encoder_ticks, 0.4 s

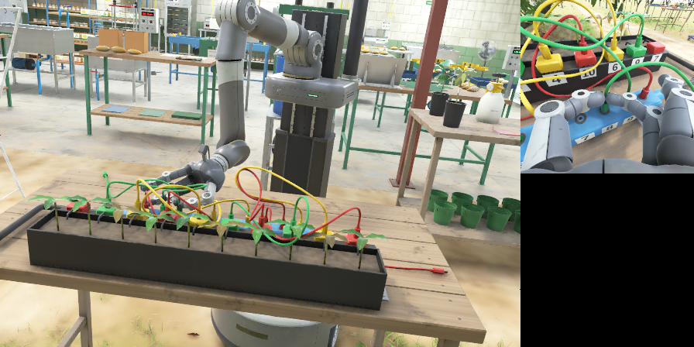R joints 14 70 7 112 20 -85 108, 727 -71 76, 94 -8 -33, -9 -100 0, 1, tips 0 -16 159, 30 95 177, 0 8 161, -30 106 172. Torso joints 876. Base. Camera 1640 534 572, -87 -36 -34, -41 91 9
2206,2842,2127,3317,2280,1085,3272,1,0,-16,159,30,95,177,0,8,161,-30,106,172,876,0,0,2048

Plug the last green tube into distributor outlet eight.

2207,2858,2127,3312,2280,1082,3272,0,0,-7,153,30,94,177,0,-6,152,-30,108,170,875,0,0,2048
